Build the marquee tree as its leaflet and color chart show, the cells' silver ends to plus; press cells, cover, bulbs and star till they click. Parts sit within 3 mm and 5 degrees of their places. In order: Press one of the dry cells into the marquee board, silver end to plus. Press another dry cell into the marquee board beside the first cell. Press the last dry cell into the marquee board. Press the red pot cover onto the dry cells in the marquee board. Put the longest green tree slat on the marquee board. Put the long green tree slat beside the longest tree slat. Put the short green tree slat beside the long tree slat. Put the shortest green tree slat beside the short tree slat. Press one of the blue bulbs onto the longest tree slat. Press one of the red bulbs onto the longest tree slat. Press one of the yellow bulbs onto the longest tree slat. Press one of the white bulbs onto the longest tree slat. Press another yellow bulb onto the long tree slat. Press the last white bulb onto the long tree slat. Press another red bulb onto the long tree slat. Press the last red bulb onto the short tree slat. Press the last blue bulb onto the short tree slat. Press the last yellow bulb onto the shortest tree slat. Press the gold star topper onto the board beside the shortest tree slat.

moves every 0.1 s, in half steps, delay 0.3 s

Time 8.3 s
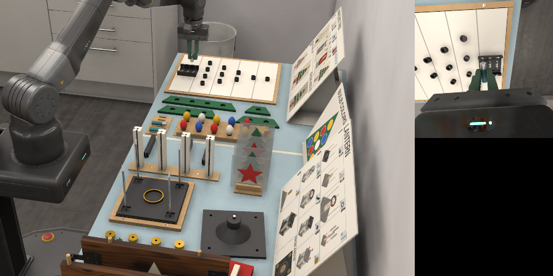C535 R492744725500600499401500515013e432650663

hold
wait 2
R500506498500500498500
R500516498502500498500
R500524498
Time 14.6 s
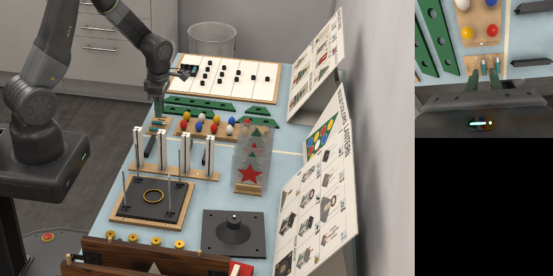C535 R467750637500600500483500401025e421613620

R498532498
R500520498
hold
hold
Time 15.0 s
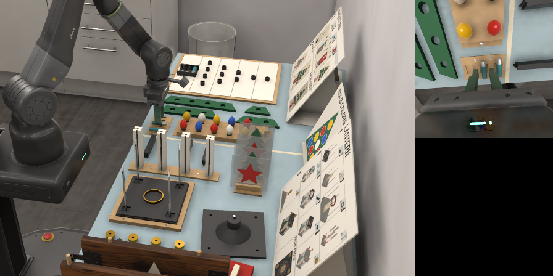C535 R466757637500600500483500401025e425617623

R498498500500500500475
R498500500
hold
hold
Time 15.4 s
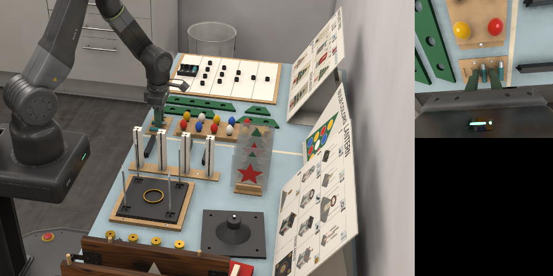C535 R467760637500600501483501401025e427618625

hold
hold
hold
hold
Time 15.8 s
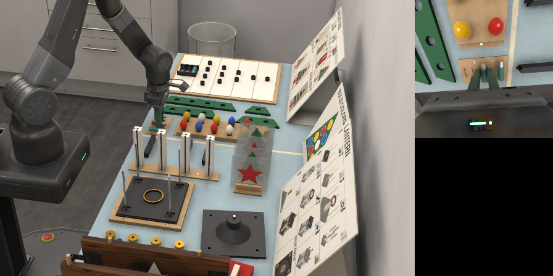C535 R467760637500600500483500401013e427618625

R500484498
R500468502500502500500
R501452520500512498500
R505444544500524500500
R510452570500536500500
R516466590500544500500
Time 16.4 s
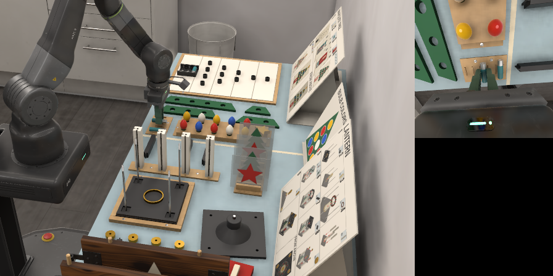C535 R467757637500600500482500402013e425616623

R517480598500548500500
R517486600502550500500
R515488600502550500500
R515488600502550500500
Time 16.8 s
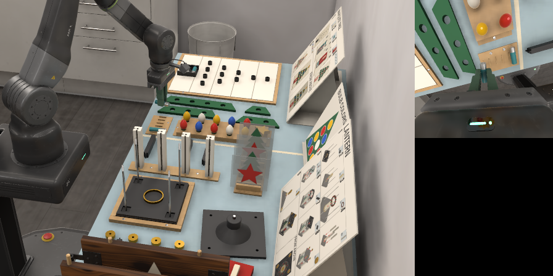C535 R469747651501600500459500409013e419615625

R517488602502552500500
R517488602502552500500
R517488600502550500500
R515488600502550500500
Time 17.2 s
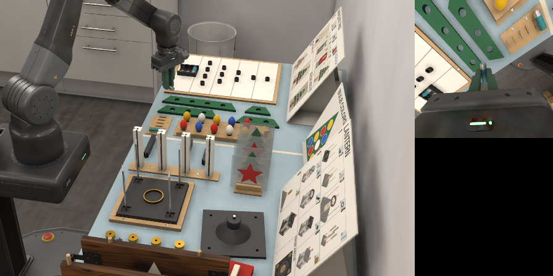C535 R473744674500600500428500431013e420620635

R515488600502552500500
R517490600500552500500
R517494600500550500500
R515500598502548498500
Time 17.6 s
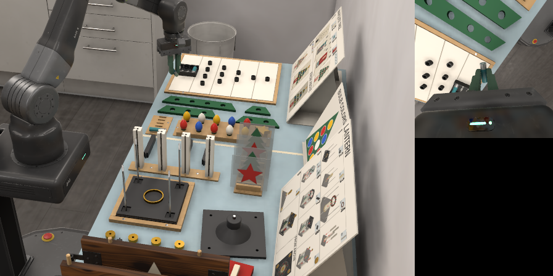C535 R477742696500600500407500463013e422627646

R514516584502544498500
R510532566502534500500
R507536540502520500500
R504530514
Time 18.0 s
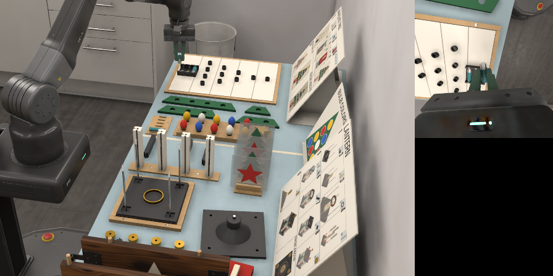C535 R480741718500600500400500500013e424639658

R500516500
R498504498500500500500
hold
hold
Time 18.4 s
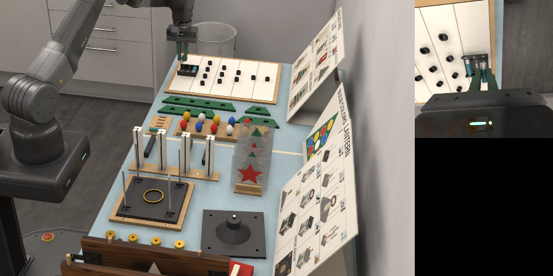C535 R482748728500600500401500517013e426649665

R498506498
R498514498
R498520498
R498522498
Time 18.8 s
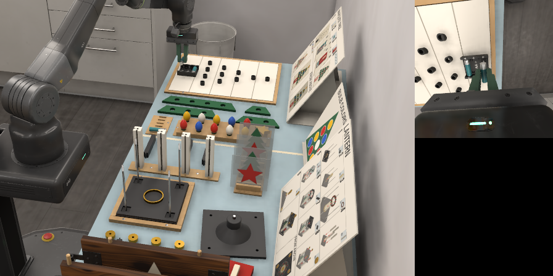C535 R482749728500600500401500517013e427649665

R498520498
R498512498
R498504498
hold
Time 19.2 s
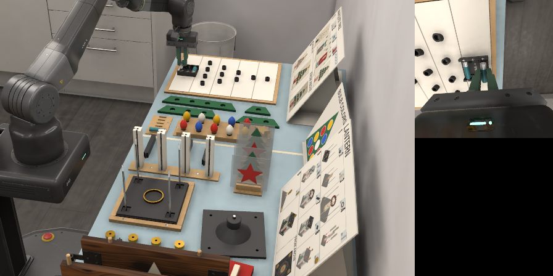C535 R482753728500600500401500517013e427651666

hold
hold
R500504500
R500510500
R500512498
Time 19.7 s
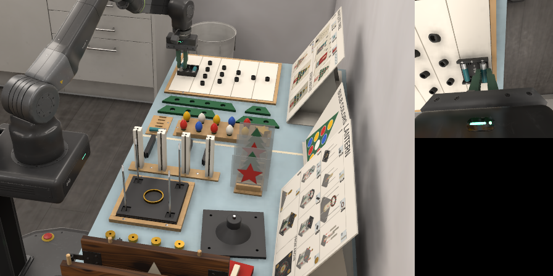C535 R482755728500600500401500517013e427652667

R498510498
R498512498500502500500
R498516498
R498518498
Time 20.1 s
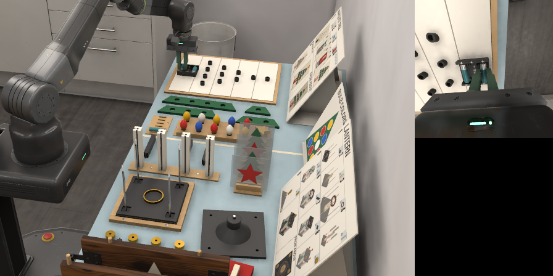C535 R482757728500600500401500517013e428653667

R498514498
hold
hold
R498504498
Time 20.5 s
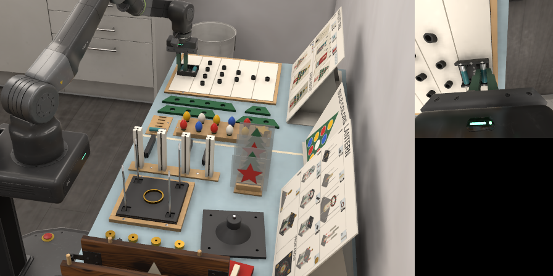C535 R482758728500600500402500518013e428654668

R498496496
R498494496
hold
hold
hold
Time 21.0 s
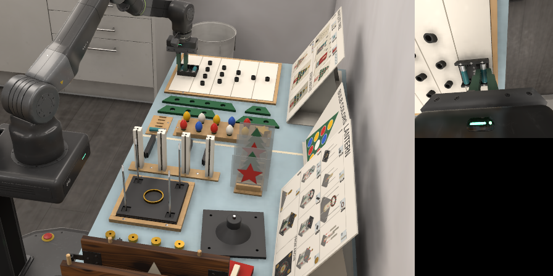C535 R482758728500600500402500518013e428654668

R498496500500500500510
R498496500500500500507
hold
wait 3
R500496498
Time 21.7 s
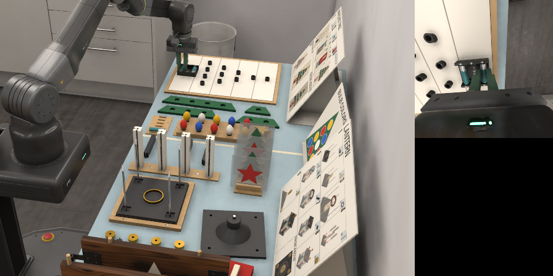C535 R482758728500600500402500518014e428654667

R500482498
R498466494500498500500
R495452476500490498500
R491446454500480498500
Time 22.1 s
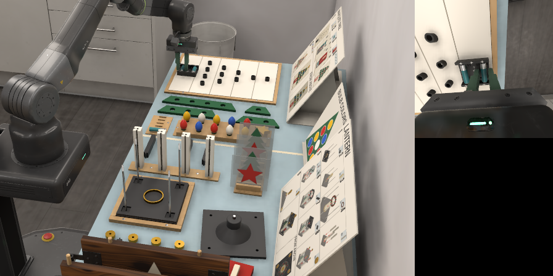C535 R482757728500600500402500518020e428653667

R486458424500468500500
R485478402500456500505
R483494394500452500500
R481502391498452500500
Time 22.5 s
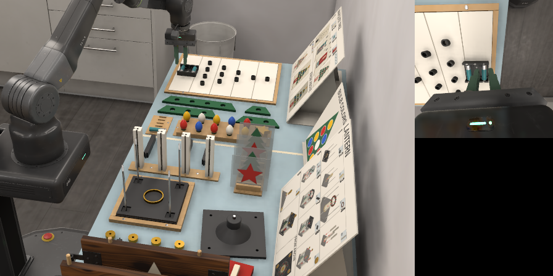C535 R481747721501600500400501507020e426645662

R481504391498452500500
R481504391498450500500
R481504389500450500500
R481504389500452502500
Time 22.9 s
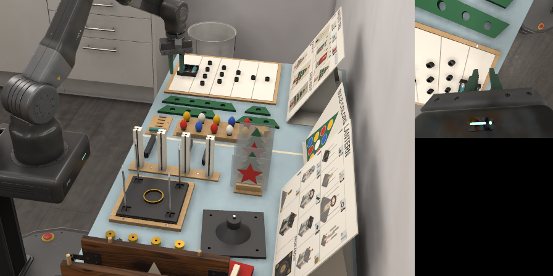C535 R477747698501600500404501472025e423632650

R483504392498452500500
R483504392498450500500
R481504391498450500500
R481504391500452500500
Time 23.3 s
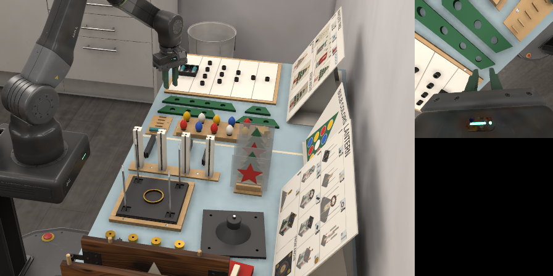C535 R474748678500600501418501442025e422622638

R481504391500452500500
R483504392498452500500
R483504398498454500500
R484504408498458500500
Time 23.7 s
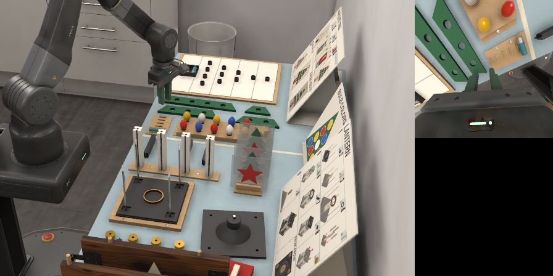C535 R470749652500600501448501414025e421616627

R488504430498468500500
R491502456500480500500
R495500478500490500500
hold
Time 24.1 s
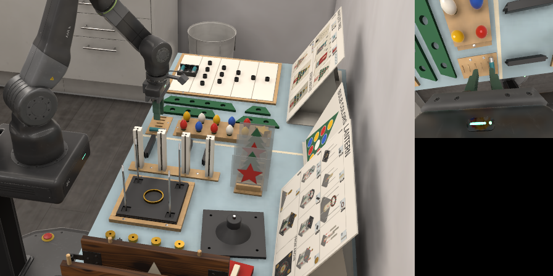C535 R466750631500600500479500402025e420612617

hold
hold
hold
R498508502
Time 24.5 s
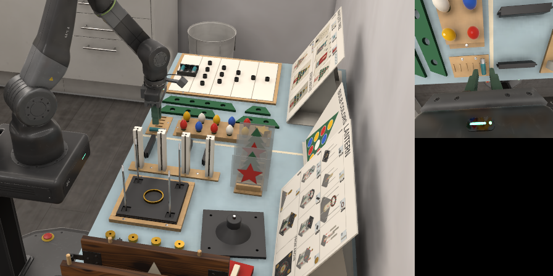C535 R466750627500600500485500401025e420612614

R498520502
R498534502
R500540500
R498532498
R498520498500500500500
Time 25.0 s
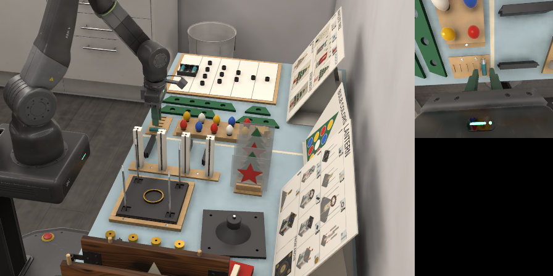C535 R465752627500600500485500401025e422613616

hold
hold
R500498498500500500475
R500500498
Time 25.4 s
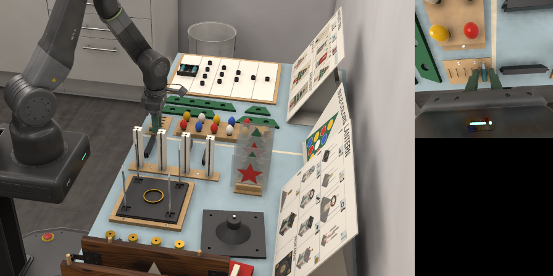C535 R465759627500600500485500401025e427616620

hold
hold
hold
hold
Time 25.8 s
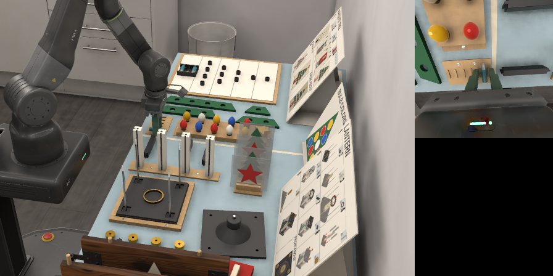C535 R466760627500600500485500401025e428617620

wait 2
R498482500
R500464506500504500500
R505448528500514500500
R511444554500526500500
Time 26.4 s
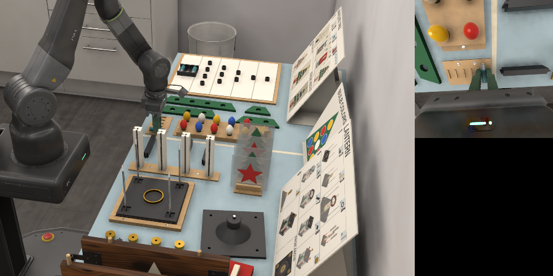C535 R466759627500600500485500401013e428617620

R516454580500536500500
R521470599500544500500
R525482607500550500500
R523488609502552500500
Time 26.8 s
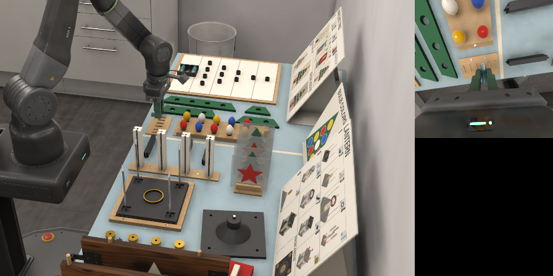C535 R467749636500600500472500404013e420613618

R523490609502550500500
R523490607502550500500
R523490607502550500500
R523490609502550498500
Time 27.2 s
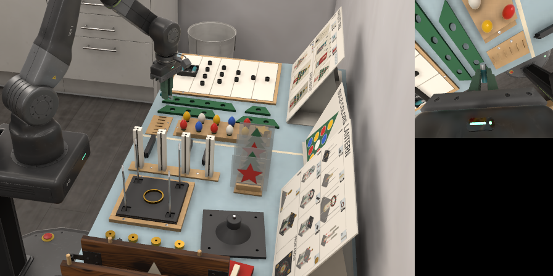C535 R472745656500600499443499418013e420616627

R523490609500550498500
R523488607500550500500
R523488607502550500500
R523490609502552498500
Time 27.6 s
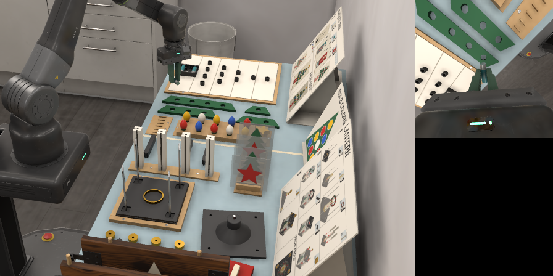C535 R478743683500600499414500449013e422623638

R523492609502552498500
R523498607502550500500
R522514595502544500500
R516532576500536500500
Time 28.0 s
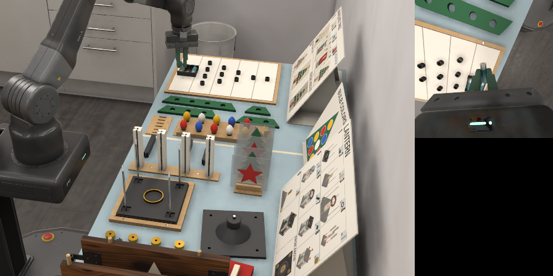C535 R483741707500600499401500485013e425633650

R509538546500522498500
R504534518502510498500
R500518502
hold
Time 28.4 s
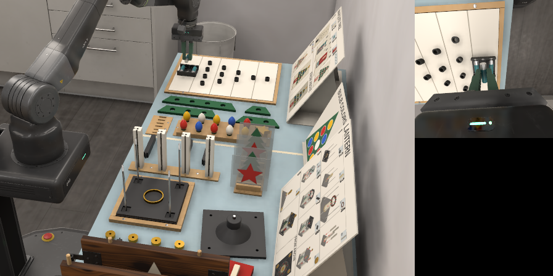C535 R487746726499600499401500515013e429648663

hold
hold
R498508498498498502500
R498518496
R498524496
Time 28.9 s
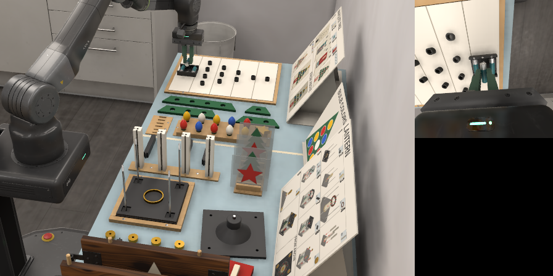C535 R487749727500600500402500518013e430652665

R498520496
R498518498
R500514498
hold
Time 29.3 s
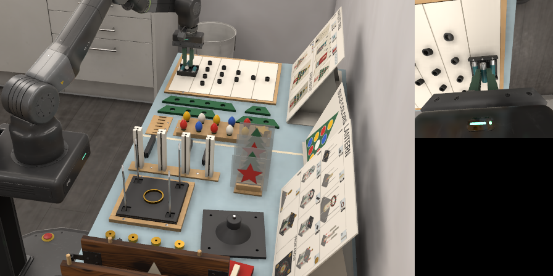C535 R487752727499600499401499517013e430654666

R498500498
hold
hold
R500498500500500500510
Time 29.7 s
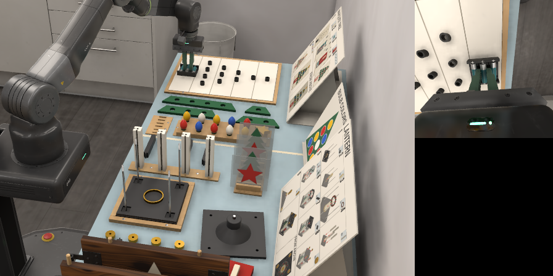C535 R487756727499600499401499517013e431655667

R500498500500500500503
R498498498
R498494498
R500490498
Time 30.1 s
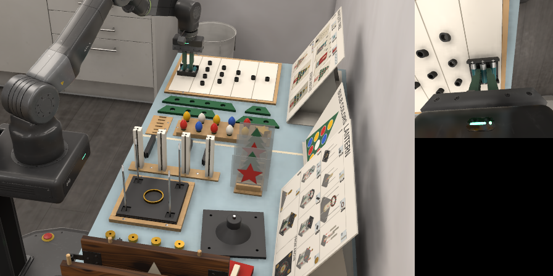C535 R487756727499600499401499517013e431655667

R500482498
R498482498
R498488498
hold
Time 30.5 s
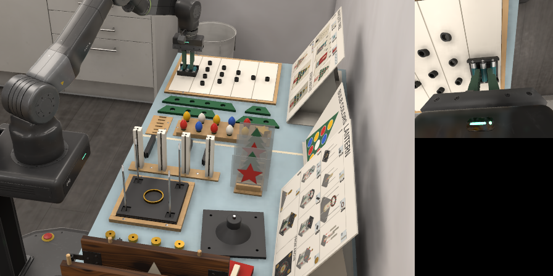C535 R487755727499600499401499517016e431655667

hold
R498498498500500500484
hold
hold
hold
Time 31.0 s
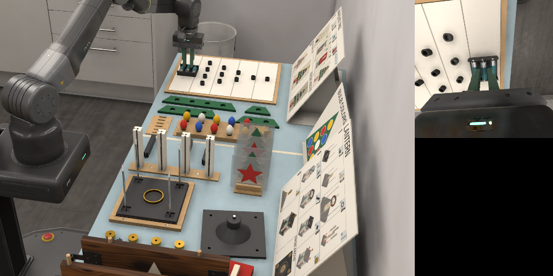C535 R487753727499600499401499517016e430654666

R500502498
R500508498
R498512500
R498514500
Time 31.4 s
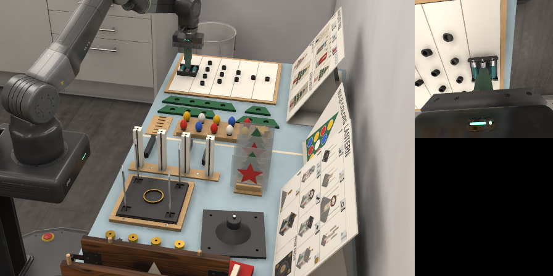C535 R487753727499600499401499517000e430654666

R498514498
R498518498
R498516498
hold
